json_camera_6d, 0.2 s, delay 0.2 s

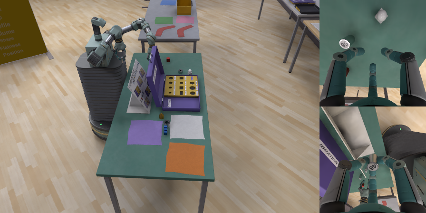R -306 -398 2016, 9 75 65, -59 -49 64, 20, tips 0 -18 146, 16 9 147, -15 9 146. L -67 -456 2429, 4 75 66, -88 34 -34, 46, tips 0 31 147, 27 -15 147, -27 -15 147. Base. Camera 1354, -4 -75 -66
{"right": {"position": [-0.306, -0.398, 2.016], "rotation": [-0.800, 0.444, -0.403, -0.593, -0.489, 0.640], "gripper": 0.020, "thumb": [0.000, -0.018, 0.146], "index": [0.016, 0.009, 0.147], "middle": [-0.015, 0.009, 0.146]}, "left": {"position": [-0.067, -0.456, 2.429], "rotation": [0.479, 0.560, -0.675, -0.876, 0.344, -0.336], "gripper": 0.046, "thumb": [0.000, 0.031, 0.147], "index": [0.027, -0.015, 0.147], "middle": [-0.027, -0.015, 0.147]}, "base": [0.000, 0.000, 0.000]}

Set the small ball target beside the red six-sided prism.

{"right": {"position": [-0.306, -0.398, 2.015], "rotation": [-0.800, 0.444, -0.403, -0.593, -0.489, 0.640], "gripper": 0.005, "thumb": [0.001, -0.005, 0.141], "index": [-0.002, -0.003, 0.136], "middle": [-0.001, 0.002, 0.138]}, "left": {"position": [-0.090, -0.402, 2.379], "rotation": [0.317, 0.613, -0.724, -0.948, 0.232, -0.218], "gripper": 0.046, "thumb": [0.000, 0.031, 0.147], "index": [0.026, -0.015, 0.147], "middle": [-0.027, -0.016, 0.147]}, "base": [0.000, 0.000, 0.000]}
